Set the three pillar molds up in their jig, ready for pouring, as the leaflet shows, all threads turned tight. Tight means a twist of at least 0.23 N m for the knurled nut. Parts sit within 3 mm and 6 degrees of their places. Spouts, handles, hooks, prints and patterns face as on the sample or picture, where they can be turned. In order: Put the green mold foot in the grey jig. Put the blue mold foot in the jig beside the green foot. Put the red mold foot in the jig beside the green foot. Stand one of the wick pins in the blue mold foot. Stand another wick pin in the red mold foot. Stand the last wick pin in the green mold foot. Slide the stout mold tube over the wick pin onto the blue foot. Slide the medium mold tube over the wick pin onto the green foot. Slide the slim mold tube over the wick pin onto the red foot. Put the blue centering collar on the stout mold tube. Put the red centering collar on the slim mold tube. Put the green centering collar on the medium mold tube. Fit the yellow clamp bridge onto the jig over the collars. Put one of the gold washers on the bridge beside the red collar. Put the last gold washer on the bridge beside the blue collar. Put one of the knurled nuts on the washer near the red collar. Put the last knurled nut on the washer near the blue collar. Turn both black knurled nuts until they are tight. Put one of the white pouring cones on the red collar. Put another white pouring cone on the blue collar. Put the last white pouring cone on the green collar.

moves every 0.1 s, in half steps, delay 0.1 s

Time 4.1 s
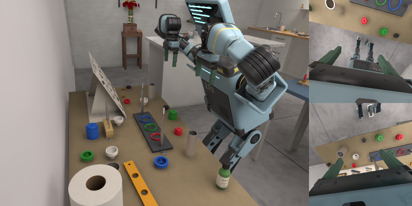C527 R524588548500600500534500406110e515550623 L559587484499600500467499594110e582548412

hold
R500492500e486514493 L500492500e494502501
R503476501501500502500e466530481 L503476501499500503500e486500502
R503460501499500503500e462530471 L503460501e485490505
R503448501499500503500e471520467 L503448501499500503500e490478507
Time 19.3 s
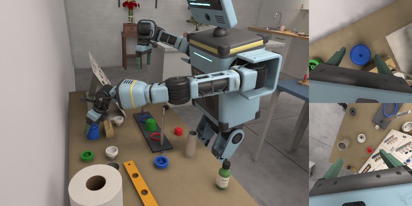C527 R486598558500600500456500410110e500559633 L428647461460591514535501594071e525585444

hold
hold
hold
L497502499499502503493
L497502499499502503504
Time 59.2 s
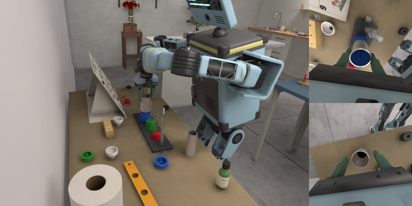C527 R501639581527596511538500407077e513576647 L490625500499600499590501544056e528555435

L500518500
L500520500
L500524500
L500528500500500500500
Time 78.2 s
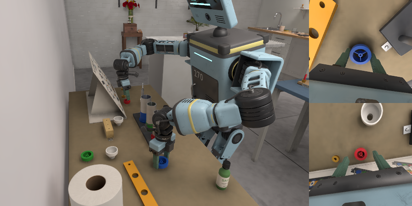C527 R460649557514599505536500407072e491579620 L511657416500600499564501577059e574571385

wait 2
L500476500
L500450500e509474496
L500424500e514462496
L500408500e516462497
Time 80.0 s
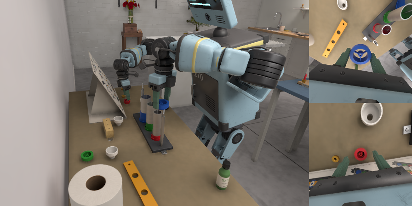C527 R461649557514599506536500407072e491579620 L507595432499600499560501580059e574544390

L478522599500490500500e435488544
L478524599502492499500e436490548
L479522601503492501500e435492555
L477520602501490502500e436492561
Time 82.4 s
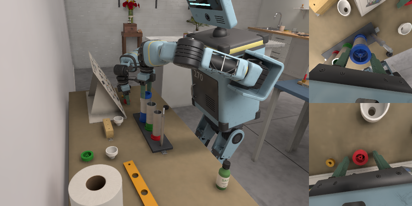C527 R460658557514599505536500407072e491583619 L490618500499600500541501591059e530546436

L499506498
hold
hold
R500500500500500500464 L500504500500500500513
hold
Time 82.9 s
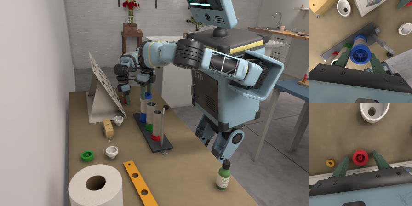C527 R461657557514599505536500407072e491583619 L490619500499600500541501591059e530547436

L500502500
hold
hold
hold
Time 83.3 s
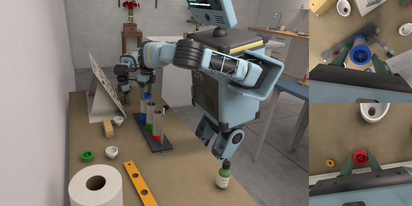C527 R461657557514599505536500407043e491583619 L490620500499600500541501591072e530547436

hold
hold
R500476500 L500476500
R500446500500502500500 L500450500e511472499
R500418500500514500500 L500426496e517458499
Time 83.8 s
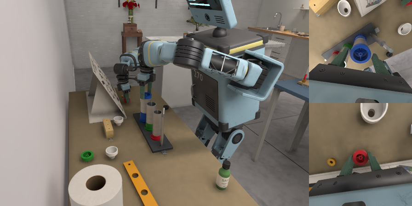C527 R460654557514599505536500407042e491582619 L490616500499600500541501591072e530547436

R502402499500526500500 L501416488500502500500
R501396497500532500500 L501430464500506500500
R499392498500536500500 L501456437500510500500
R501392497501536497500 L503492417500514500500
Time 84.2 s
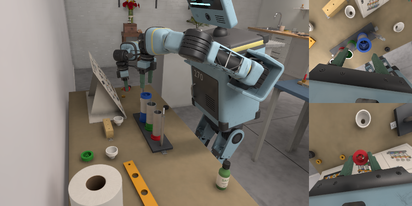C527 R460633557514599502517500401042e492574622 L491601495498600500543501590072e535539433

R502392495501536497500e501456502 L501520404499516498500e529514431
R505402487500536500500e500458496 L500536402499516498500e531520430
R510414475500536500500e497464488 L501538404500514500500e534526431
R521436455500534500500e492470477 L503538403500514500500e535528435
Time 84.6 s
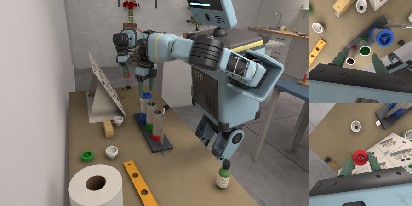C527 R461610555514599498489500401042e492565623 L491605474499600500553500584072e541541418

R530456437500536500500 L502540402500516500500e537530438
R537472420500536500500 L500540402498516501500e538528444
R542486407500536500500 L501538404498516501500e540528448
R546492401499536498500 L503538403500516500500e539528453
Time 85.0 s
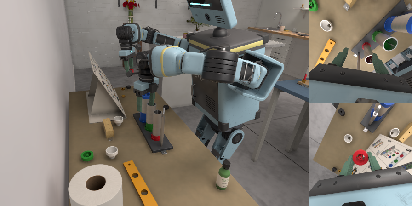C527 R468601540513599495463500407042e490560616 L492614453499600500563501578072e549548405

R548494400499536498500 L502540402500516500500e541528456
R546492401498536501500 L502538402500514500500e539528461
R546494401498536501500 L501538404498514501500e537526467
R547498403500536500500 L501540404498516501500e535528470
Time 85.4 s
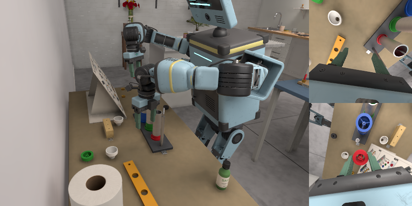C527 R480600516511599491437500422042e484555598 L493623429499600499573501569072e561555393

R546494401500538500500 L501538404500516500500e532526474
R546494401500538500500 L502538402500516500500e529524477
R546494401498536501500 L502540402498516501500
R546492401498536501500 L501538404498516501500
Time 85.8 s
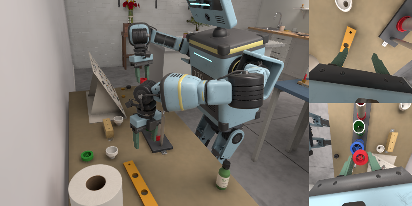C527 R490599497509599489420500440042e483552584 L494631410500600499580501560072e566560389

R546492401499536498500 L502538406500514500500
R546494401500536500500 L502538406500514500500
R545496403498536501500 L502542411498514501500e505520496
R539508415498536501500 L502546426498512501500
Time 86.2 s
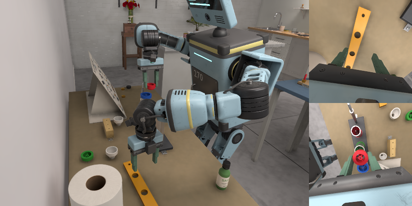C527 R500598476505599487407500464042e486548563 L495639389500600499586500551072e570566387

R535522428498536501500 L499546443498510501500
R523540447500534500500 L499546465500506500500
R514552465500532500500 L499538483500504500500
R508554480498526501500 L499522494
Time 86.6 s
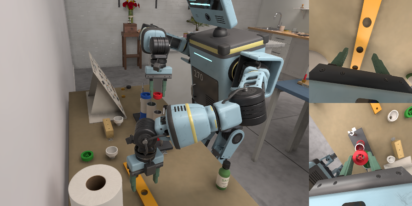C527 R507604462501599486401500489042e492547547 L496649378500600499589500546072e569571387

R503544492498518501500
R502524499
hold
hold
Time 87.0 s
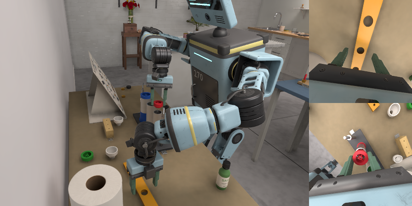C527 R508611460499599485400499500042e492551544 L496651378500600499589500545072e569572387

hold
R500512500499502498500e500498500
R500522500e499504498
R500526500
R500526500 L500500500
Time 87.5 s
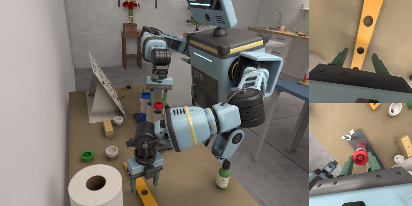C527 R508614460500599485400500501042e492551544 L496651378500600499589500545072e569572387

R500524500
R500518500
R500514500
R500514500
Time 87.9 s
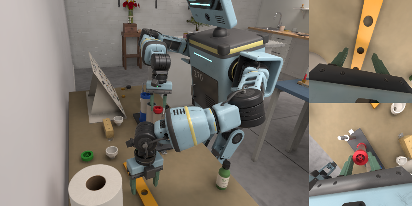C527 R508619460500599485400500501042e492554544 L496651378500600499589500545072e569572387

hold
hold
R500502500500500500513
hold
